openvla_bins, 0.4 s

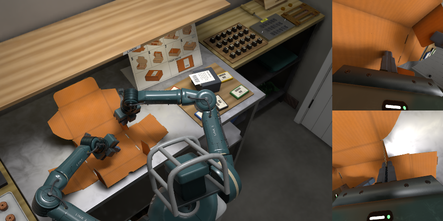R -188 52 1659, -22 50 84, 77 -44 47, 3. L -218 173 1634, 40 19 90, 66 -74 -13, 0. Base. Camera 1377, 7 -65 -75

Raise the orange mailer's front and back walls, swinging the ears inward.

147 163 132 143 122 136 10 128 128 127 127 127 127 3 128 128 128
